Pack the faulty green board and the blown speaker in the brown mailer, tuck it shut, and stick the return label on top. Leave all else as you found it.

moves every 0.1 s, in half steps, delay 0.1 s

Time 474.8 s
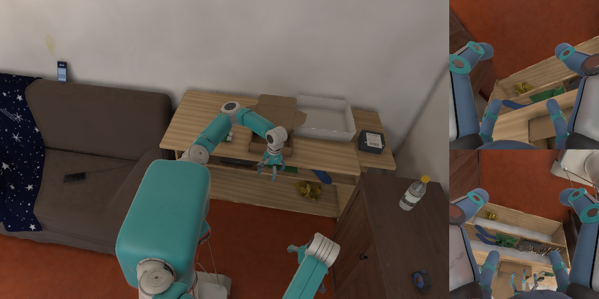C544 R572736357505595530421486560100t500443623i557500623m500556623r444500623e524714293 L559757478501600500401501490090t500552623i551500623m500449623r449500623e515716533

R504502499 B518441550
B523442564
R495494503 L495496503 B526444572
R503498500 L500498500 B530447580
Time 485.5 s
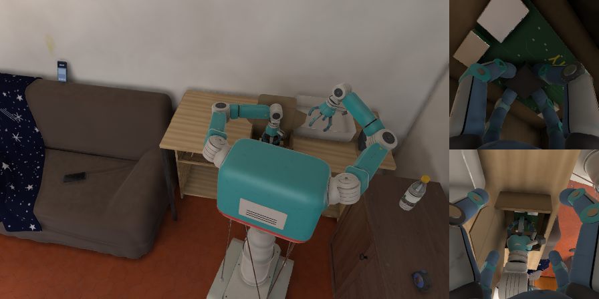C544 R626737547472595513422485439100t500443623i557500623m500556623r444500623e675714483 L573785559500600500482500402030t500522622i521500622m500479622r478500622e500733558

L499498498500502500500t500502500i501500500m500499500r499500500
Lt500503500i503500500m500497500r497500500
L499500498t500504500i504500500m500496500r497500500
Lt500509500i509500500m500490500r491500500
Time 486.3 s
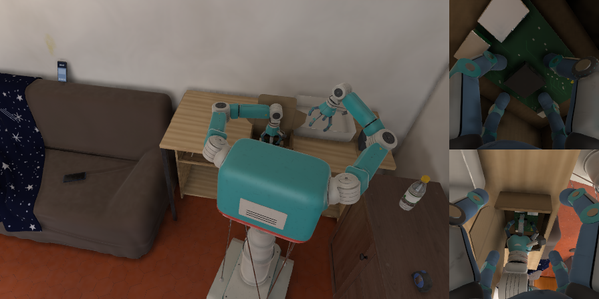C544 R626737547472595512422485439100t500443623i557500623m500556623r444500623e675714483 L573785559500600500481500402069t500542623i539500623m500460623r460500623e500733558

L494430495500496500500t500502501i506500500m500495500r493500500
L488418489500492500500i498500501m500503502r504500502
L468422489500482500500t500497501r505500502
L440440491500466500500m500502501r504500501
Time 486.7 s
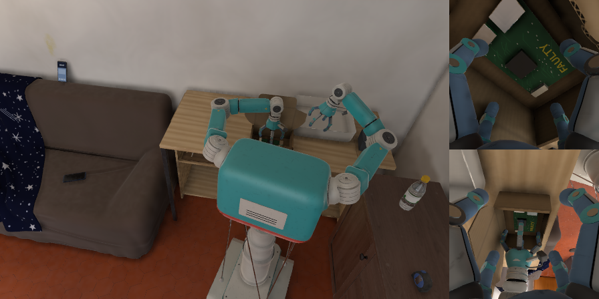C544 R626737547472595513422485439100t500443623i557500623m500556623r444500623e675714483 L572772558500600500485500401100t500556623i556500623m500443622r441500622e500726558

L414460497500450500500
L399476503500442500500
L393484504500438500500
L390484504500436500500
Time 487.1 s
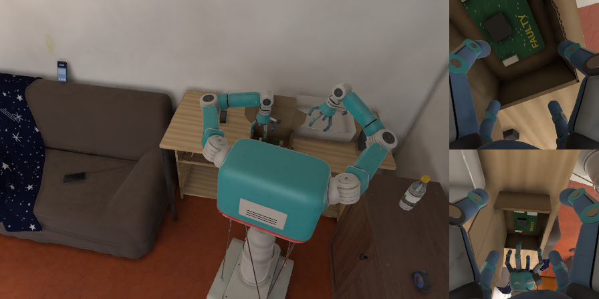C544 R626737547472595512422485439100t500443623i557500623m500556623r444500623e675714483 L555763558500600500518500402097t500555623i555500623m500445623r445500623e483721558

L390484504500434500500
L390484504498436501500
L396486512498436501500
L407488524500434500500
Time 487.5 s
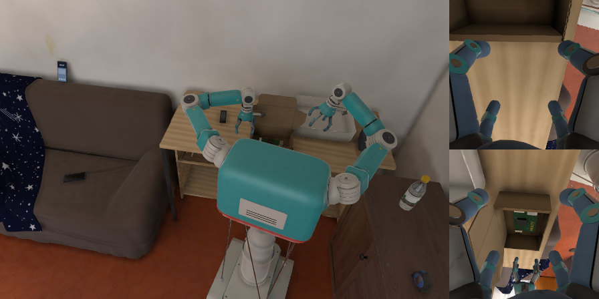C544 R626737547472595512422485439100t500443623i557500623m500556623r444500623e675714483 L531760559500600500562500421097t500555623i555500623m500445623r445500623e460717550

L426494545500436500500
L449500570500436500500
L466504590500436500500
L477508599500436500500
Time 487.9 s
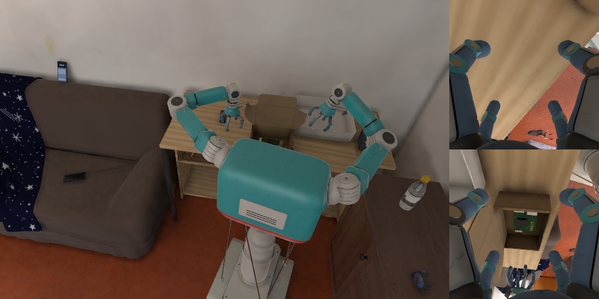C544 R626737547472595513422485439100t500443623i557500623m500556623r444500623e675714483 L514759572500600500594500466097t500555623i555500623m500445623r445500623e449715543

L480508604501436502500
L480508604501436502500
L480508604501436502500
L482508603503436500500
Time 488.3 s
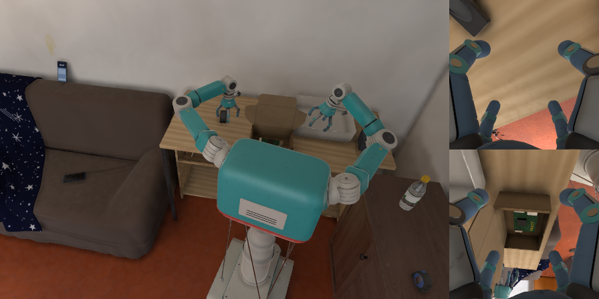C544 R626737547472595513422485439100t500443623i557500623m500556623r444500623e675714483 L511761592500600499600500508097t500555623i555500623m500445623r445500623e455718547

L484508602503438500500
L483506600503440500500
L486504581503450500500
L490502556503464500500
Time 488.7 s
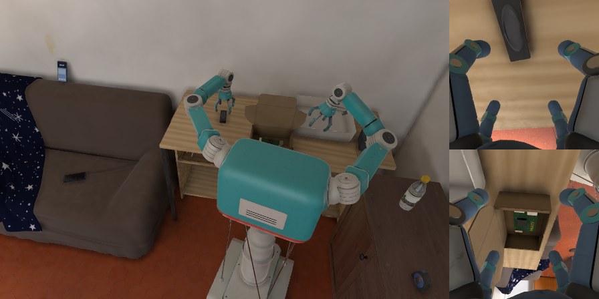C544 R626737547472595513422485439100t500443623i557500623m500556623r444500623e675714483 L507764614500600499585500552097t500555623i555500623m500445623r445500623e468720554

L494500533503480500500
hold
L501496502500500500500
hold
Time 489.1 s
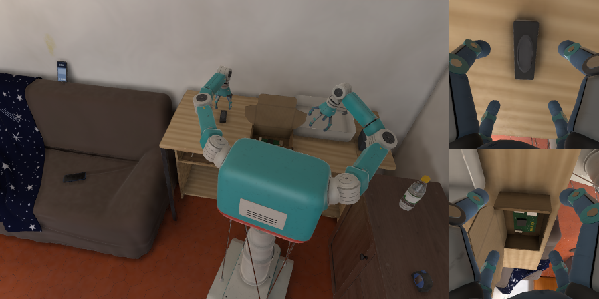C544 R626737547472595513422485439100t500443623i557500623m500556623r444500623e675714483 L505764623500600500574500567097t500555623i555500623m500445623r445500623e478720556

hold
hold
L499506498
L499516498
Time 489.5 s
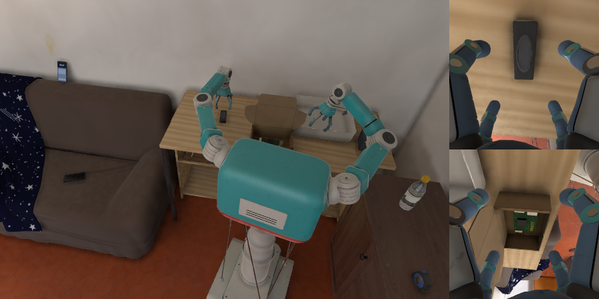C544 R626737547472595513422485439100t500443623i557500623m500556623r444500623e675714483 L506764623500600500575500567097t500555623i555500623m500445623r445500623e478720556

L500534497500502500500
L500546497
L500552497500502500500
L500548497500502500500
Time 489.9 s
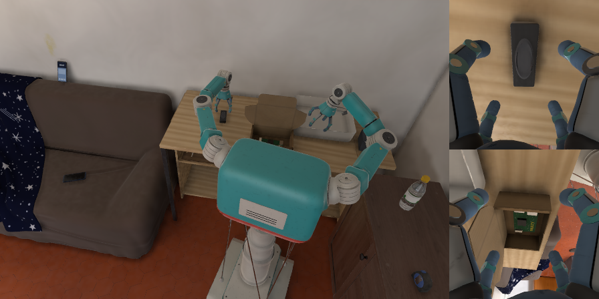C544 R626737547472595513422485439100t500443623i557500623m500556623r444500623e675714483 L506772623500600500575500566097t500555623i555500623m500445623r445500623e477723556

L500538497
L502522499502502499500
L500510497
L499500498
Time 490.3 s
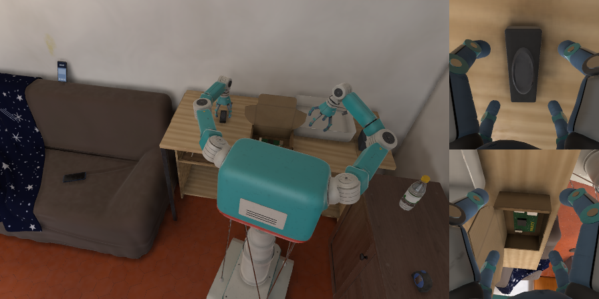C544 R626737547472595512422485439100t500443623i557500623m500556623r444500623e675714483 L506780623500600500576500565097t500555623i555500623m500445623r445500623e477727556

hold
hold
L499510498t500497500i496500500m500504500r504500500
L499524498t500490500i488500500m500511500r512500500
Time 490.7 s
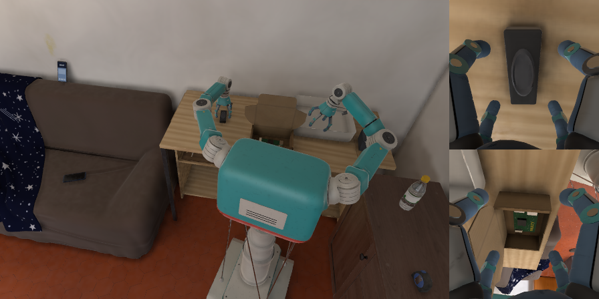C544 R626737547472595513422485439100t500443623i557500623m500556623r444500623e675714483 L506781623500600500576500565097t500555623i555500623m500445623r445500623e477728556

L497530500t500490500i488500500m500511500r512500500
L499524498t500491500i488500500m500511500r512500500
L500512497t500495500i488500500m500512500r512500500
Lt500496500i488500500m500512500r512500500
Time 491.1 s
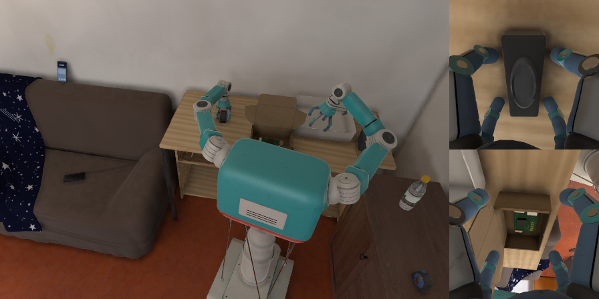C544 R626737547472595513422485439100t500443623i557500623m500556623r444500623e675714483 L506787623500600500576500565077t500545623i544500623m500455623r456500623e477730556

Lt500493500i489500500m500512500r511500500
Lt500489500i495500500m500506500r505500500
Li499500500m500502500r501500500
Lt500497499i492500497m500510497r510500497
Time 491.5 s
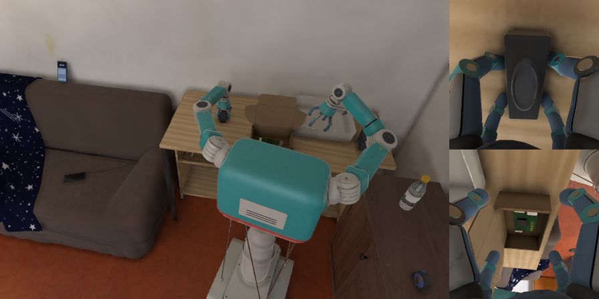C544 R626737547472595513422485439100t500443623i557500623m500556623r444500623e675714483 L506787623500600500576500565060t500537623i534500624m500464624r465500624e477731556

Lt500493498i483500495m500519494r518500495
Lt500489496i477500492m500524491r523500492
Li479500493m500522493
L499496498i481499493m500521493
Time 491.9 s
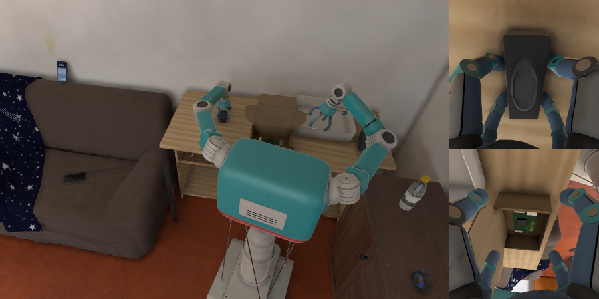C544 R626737547472595513422485439100t500443623i557500623m500556623r444500623e675714483 L506787623500600500576500565057t500537623i532500623m500466623r466500623e477731556

Li481499493r521499493
Li481499493r521499493
Li481499493r521499493
hold
L499494498
L499488498
L499476498
L500452497500498500500
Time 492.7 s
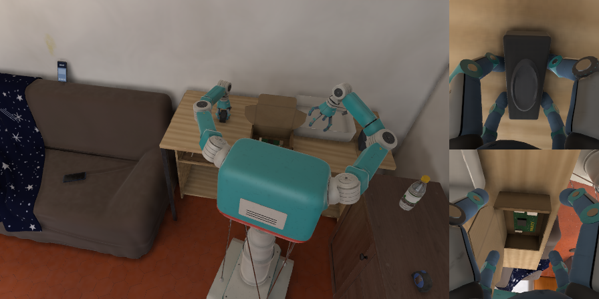C544 R626737547472595512422485439100t500443623i557500623m500556623r444500623e675714483 L506785623500600500576500565057t500537622i531500623m500466623r466500623e477730556

L503430493i481499493r521499493
L507424478500492500500i481499493r521499493
L511432460500484500500i481499493r521499493
L517452434500476500500i481499493r521499493
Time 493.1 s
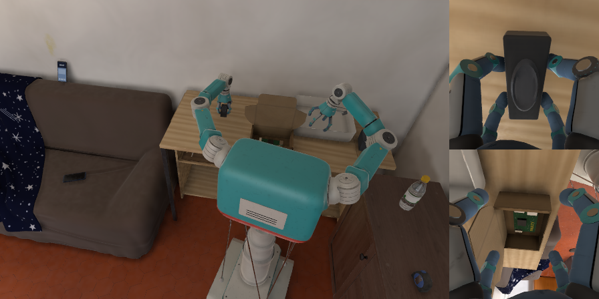C544 R626737547472595512422485439100t500443623i557500623m500556623r444500623e675714483 L507773620500600500573500568057t500537622i531500623m500466623r466500623e474725556

L524468412500468500500i481498493r521498493
L527480400500462500500i481498493r521498493e437482473
L529484399500462500500i481498493r521498493
L530484396499462498500i481498493r521498493
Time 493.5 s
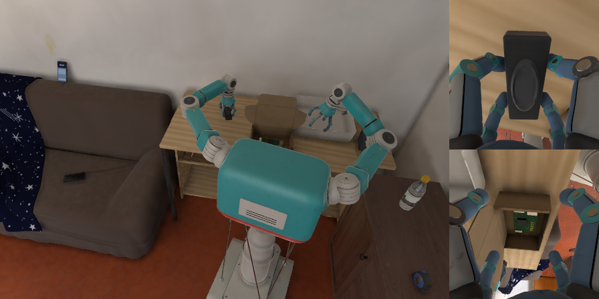C544 R626737547472595512422485439100t500443623i557500623m500556623r444500623e675714483 L512767601499600500555500584057t500537622i531500623m500466623r466500623e462720551

L530484396499460498500i481498493r521498493
L531486395499460498500i481498493m499521493r521498493
L535486400499462498500i481498493m499521493r521498493
L543488411499460498500i481498493m499521493r521498493
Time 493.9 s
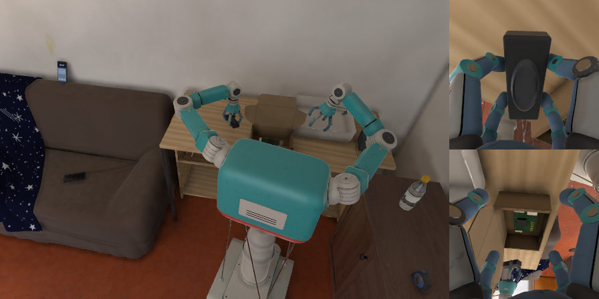C544 R626737547472595512422485439100t500443623i557500623m500556623r444500623e675714483 L518764579500600500529500596057t500537622i531500623m500467623r466500623e454717547

L556488426499458498500i481498493m499521493r521498493
L576492449499458498500i481498493m499521493r521498493
L593496466500458500500i481498493m499521493r521498493
L602500477500458500500i481498493m499521493r521498493
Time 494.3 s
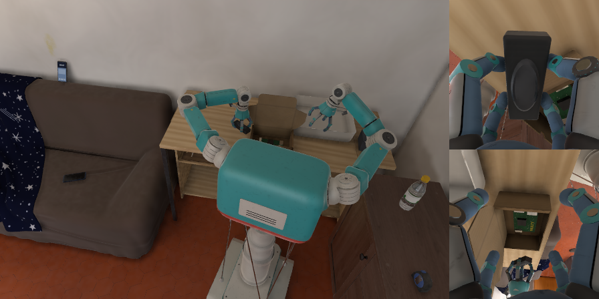C544 R626737547472595512422485439100t500443623i557500623m500556623r444500623e675714483 L535763565500600500495500600057t500537622i531500623m500467623r466500623e464718552

L604500481499456498500i481498493m499521493r521497493
L605498482499456498500i481497493m499521493r521497493
L605498482500456500500i481497493m499521493r521497493
L599498481500458500500i481497493m499521493r521497493
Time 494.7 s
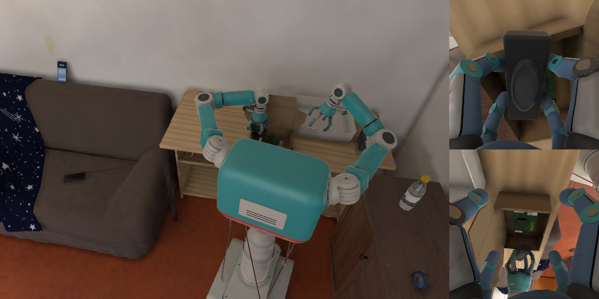C544 R626737547472595513422485439100t500443623i557500623m500556623r444500623e675714483 L555763561500600499467500594057t500537622i531500623m500467623r466500623e480719557

L591498483502462499500i481497493m499521493r521497493
L567498487502472499500i481497493m499520493r521497493
L543498492500482497500i481497493m499520493r521497493
L521496495i481497493m499521493r521497493
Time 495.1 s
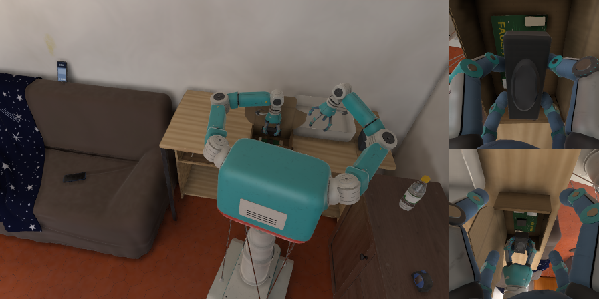C544 R626737547472595513422485439100t500443623i557500623m500556623r444500623e675714483 L572764558500600500445500583057t500537622i531500623m500466623r466500623e499719558

L505496497500498500500i481497493m499520493r521497493
Li481497493m499521493r521497493
Li481497493m499521493r521497493
Li481497493m499521493r521497493
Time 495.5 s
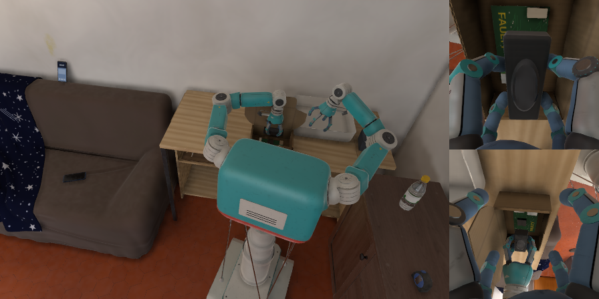C544 R626737547472595513422485439100t500443623i557500623m500556623r444500623e675714483 L574764558500600500443500582057t500537622i531500623m500467623r466500623e502719558

Li481497493m499521493r521497493
Li481497493m499521493r521497493
L497496500i481497493m499521493r521497493
Li481497493m499521493r521497493
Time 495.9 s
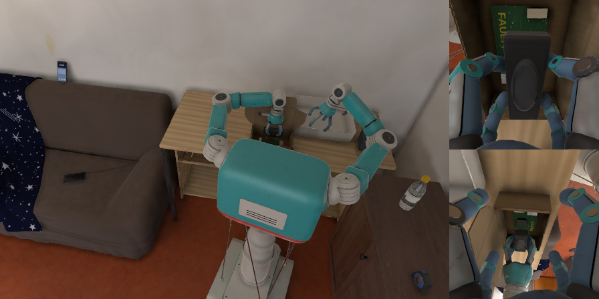C544 R626737547472595513422485439100t500443623i557500623m500556623r444500623e675714483 L574764558500600500443500582057t500537622i531500623m500467623r466500623e502719558

Li481497493m499521493r521497493
Li481497493m499521493r521497493
Li481496493m499521493r521496493
Rt500509500i492500500m500491500r509500500 L499504498i481496493m499521493r521496493
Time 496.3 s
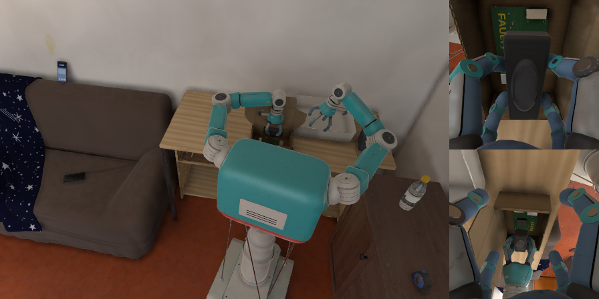C544 R626737547472595513422485439100t500443623i557500623m500556623r444500623e675714483 L573764558500600500443500582057t500537622i531500623m500467623r466500623e501719558

Rt500513500i488500500m500488500r512500500 L498514501i481496493m499521493r521496493
Ri488500500m500488500r512500500 L500530503i481496494m499521493r521496493
Rt500507500i489500500m500490500r510500500 L499546506i481496494m499521493r521496493
Ri495500500m500495500r505500500 L496554505i481496494m499521493r521496493
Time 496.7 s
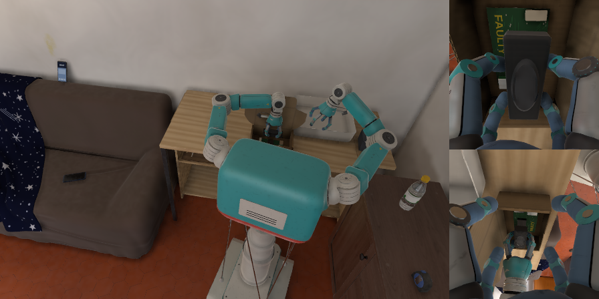C544 R626737547472595513422485439077t500455623i546500623m500546623r454500623e675714483 L573769559500600500443500582057t500537622i531500623m500467623r466500623e501721558

Rt500503500i495500500m500496500r504500500 L496550505i481496493m499521493r521496493
Rt500499500i493500499m500493499r507500499 L498538501i481496494m498521494r521496493
Rt500508498i481500496m500481496r519500496 L500528500i481496494m498521494r521496493
Rt500504500i496500500m500496500r504500500 L499518498i481496494m498521494r521496493
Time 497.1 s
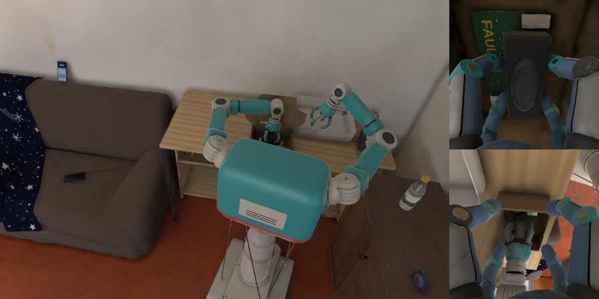C544 R626737547472595513422485439068t500457623i539500623m500539623r461500623e675714483 L573779560500600500443500582057t500537622i532500623m500467623r466500623e500727558

Rt500502500i504500501m500504501r496500501 L499510498i481496494m498521493r521496493
Li481496494m498521493r521496493
L499498498i481496494m498521493r521496493
Ri503500500 Li481496494m498520493r521496493
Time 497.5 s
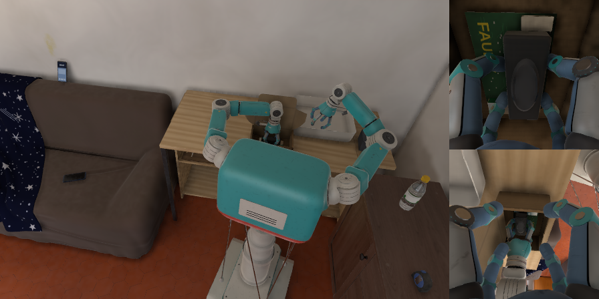C544 R626737547472595513422485439064t500460623i538500623m500538623r462500623e675714483 L573782560500600500443500582057t500537622i532500623m500467623r466500623e500729558

Lt500490498i481496494m498520493r521496493
Li481496494m498520493r521496493
L499498498t500495499i490498497m499511497r511498497
Lt500499500i500500501m500500501r501500500
